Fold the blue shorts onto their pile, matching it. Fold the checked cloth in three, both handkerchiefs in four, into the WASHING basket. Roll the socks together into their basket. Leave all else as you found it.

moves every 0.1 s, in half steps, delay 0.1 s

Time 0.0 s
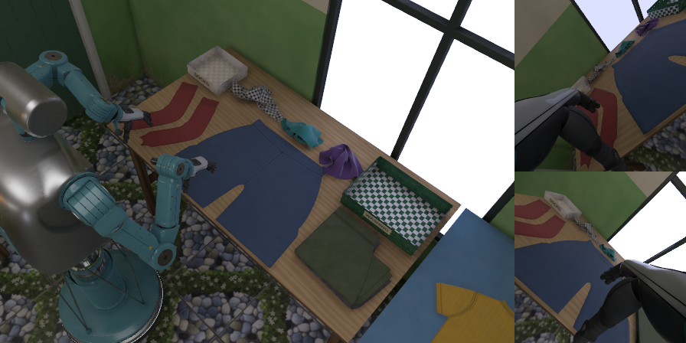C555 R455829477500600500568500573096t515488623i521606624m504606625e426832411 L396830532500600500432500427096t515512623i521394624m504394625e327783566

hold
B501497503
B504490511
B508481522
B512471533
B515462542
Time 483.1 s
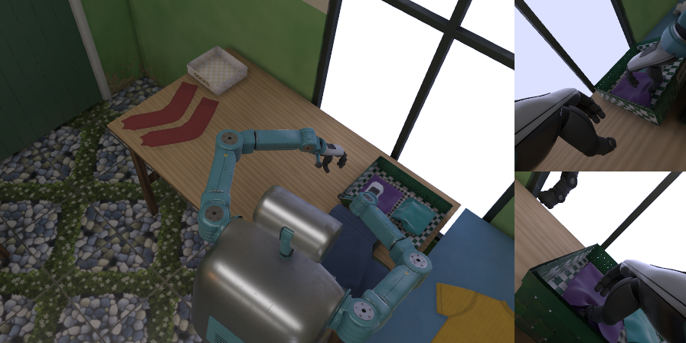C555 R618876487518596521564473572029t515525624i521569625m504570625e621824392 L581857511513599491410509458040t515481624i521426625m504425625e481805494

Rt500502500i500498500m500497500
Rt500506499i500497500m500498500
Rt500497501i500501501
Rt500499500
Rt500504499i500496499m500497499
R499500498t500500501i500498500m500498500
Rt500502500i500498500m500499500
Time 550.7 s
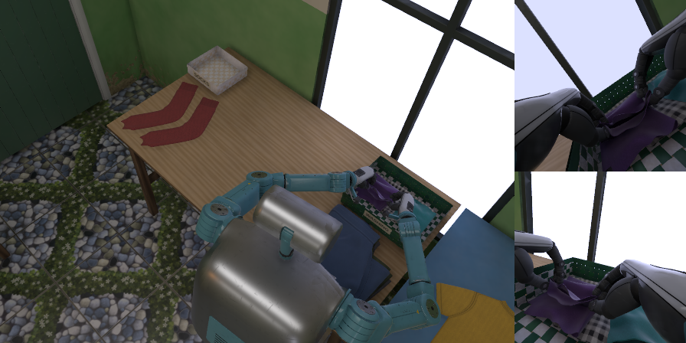C555 R635872482472577557566472570012t515533625i521560625m504560625e627841365 L617872501540591511433538436009t515465624i521441625m504440625e508835475

R496500495494500505500t500495500i500505500m500505500 L497498493495500509500t500506500i500495500m500495500
R495500494493500503500t500498500i500502500m500502500 L495498494494500507500t500501500i500499500m500499500
R495500494493500503500t500494500i500506500m500506500 L495500494494500507500t500506500i500494500m500494500
R495500494493502503500t500499500i500502500m500501500 L495500494493500510500t500502500i500498500m500498500
R495498494491502504500t500495500i500505500m500505500 L494500492492500512500t500505500i500494500m500494500
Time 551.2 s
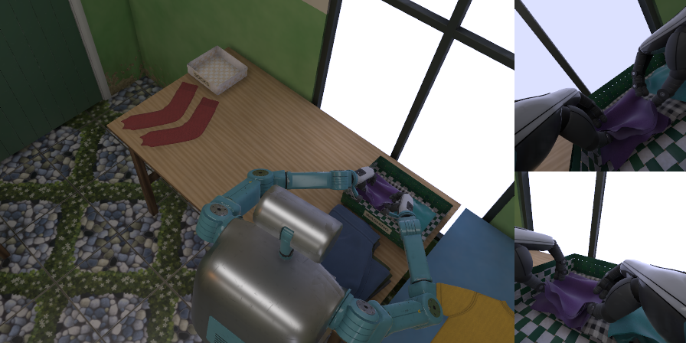C555 R634872481469579552567479571023t515528625i521565625m504566625e628840365 L615872499534594507431530434022t515472625i521435625m504435625e509833476

R496496491488500503500t500498500i500502500m500502500 L493498490491500513500t500502500i500498500m500498500
R499494489488500503500t500496500i500504500m500504500 L491496489488500517500t500505500i500495500m500495500
R500494487488500503500t500498500i500501500m500501500 L490496487488498517500t500502500i500499500m500499500
R500492485486500502500t500497500i500503500m500503500 L488496488490498516500t500504500i500496500m500496500
R498494486487500501500m500502500 L488498488490500516500t500502500i500498500m500498500
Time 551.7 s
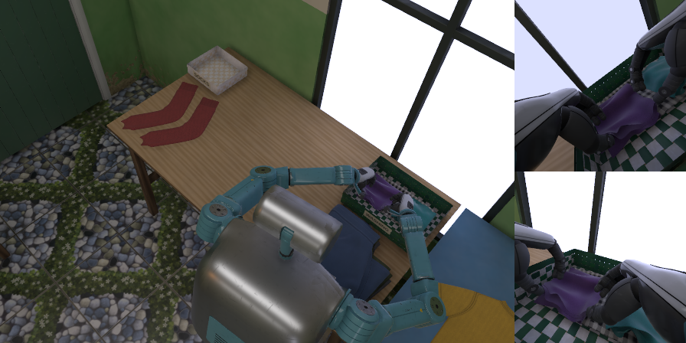C555 R633871477467583544568489572030t515524625i521569625m504569625e630837365 L613872496521598498428514432032t515476625i521430625m504430625e512829476

R499494489490502502500t500497500i500503500m500503500 L491498489491500513500t500503500i500497500m500497500
R500496491493502503500 L493498490493500510500
R500496496496500502500 L495498494
hold
hold
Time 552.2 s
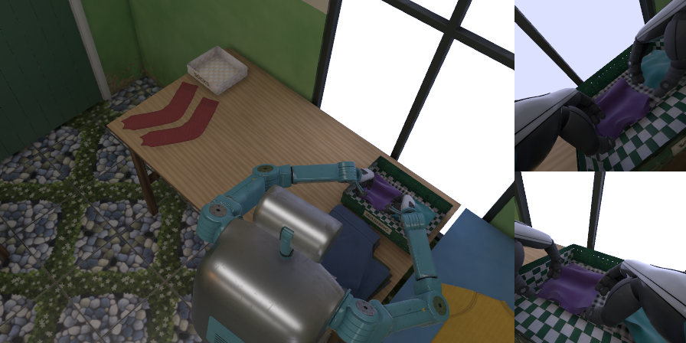C555 R633870475466586539569495572036t515521625i521572625m504573625e631835365 L610871494512599493428504431038t515479624i521427625m504427625e513828476

R502502499
R502500499
R503494497497500497500 L500492500
R506484495495500494500 L498484501
R510476493491500491500 L495474503
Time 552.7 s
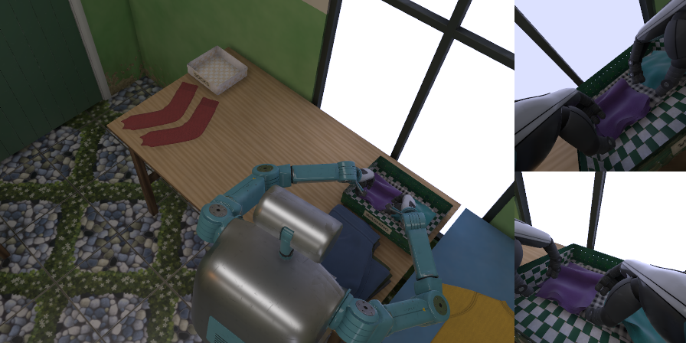C555 R634869474468587537569495573037t515521625i521572625m504573625e632834365 L610870494512599493428504431038t514479624i521427625m504427625e513827477

R511472491491502489500 L490468502e491482515
R512470488491500489500 L488464503
R512470488490500487500 L485464505500502500500
R510472489490500487500 L483466506501506497500
R508474490490498487500 L478468510503506497500
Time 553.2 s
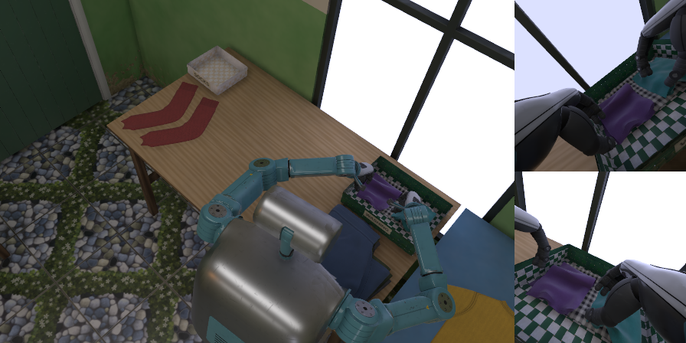C555 R637861471478593529568494573037t515521625i521572625m504573625e634829366 L607861495513599493426505433038t515479624i521427625m504427625e509824481

R508476490492498488500 L473470513503506497500
R508478488492498488500 L472472515501506497500
R506480489492498488500 L470478516501506497500
R505484491493500490500 L470480516502506499500
R504488494494500492500 L475486514502504499500
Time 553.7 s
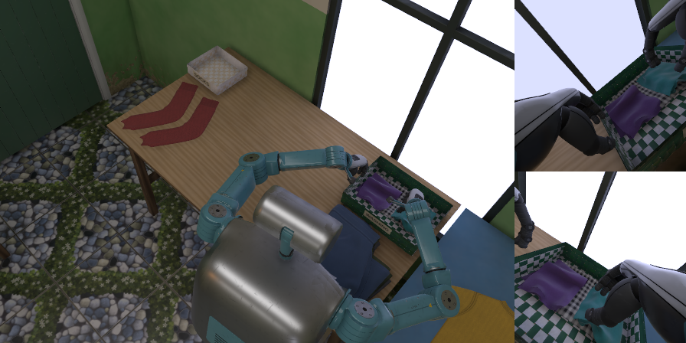C555 R640856468487596523567492574037t515521625i521572625m504573625e635825366 L600854498515599494423508436038t515479624i521427625m504427625e502823485

R502492495495498494500e504486500 L483488510
L489496505500502500500
R500498500
hold
L500500500
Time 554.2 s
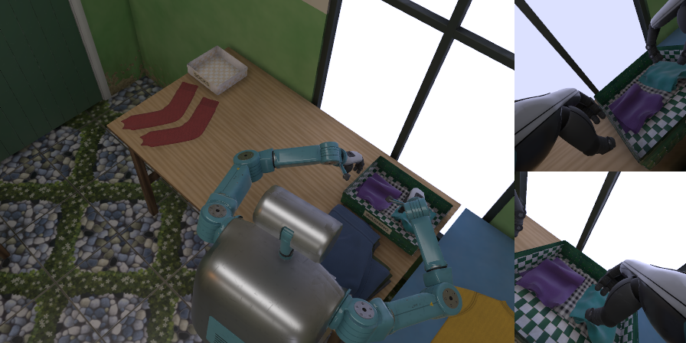C555 R640855467490597520566491575037t515521625i521572625m504573625e636823367 L596852500515599495422509438038t515479624i521427625m504427625e498822487

hold
R501500497499496498500 L500498500
R505500496500490496500
R506500495498482492500 L497498499
R507502492498478492500 L496498500500502500500
R509502491498476490500 L496498500
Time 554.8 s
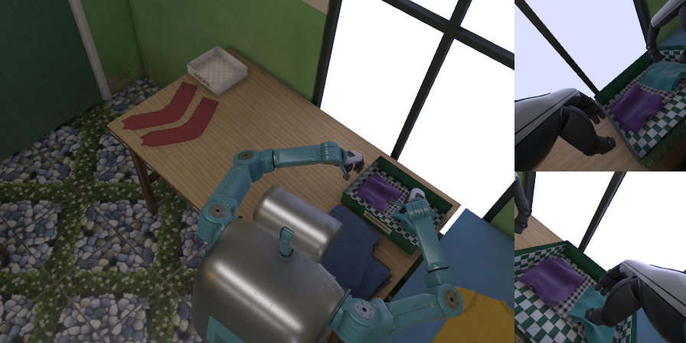C555 R641855466492598518558490581037t515521625i521572625m504573625e637822365 L596852500515599495422509438038t515479624i521427625m504427625e498822487

R509504491498472490500 L496498500500502500500
R509504491498472490500 L495498503500502500500
R509506491498472490500i500501500m500501500 L495498503500502500500
R507506492497472488500 L495498503500502500500
R507506492495472489500t501499500 L493498503500504500500
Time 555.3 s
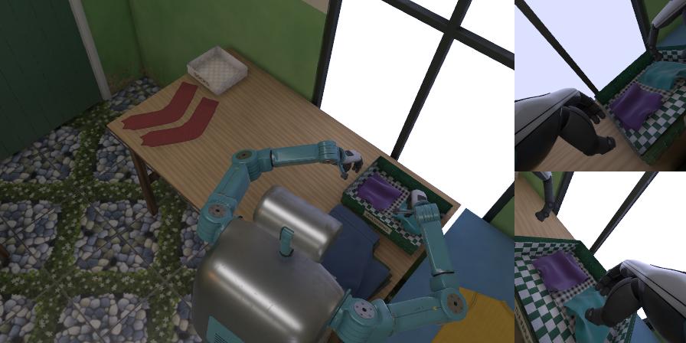C555 R643856464497599515537487592037t515521625i521573625m504573625e638821362 L595852500515599494421509440038t515479624i521427625m504427625e496822487

R507508492496472491500 L493498503
R509508491498472490500 L493498503
R507508492498472490500t500499500 L493500503500502500500
R507510492498472490500 L491500504
R506508493498472490500 L491500504500502500500
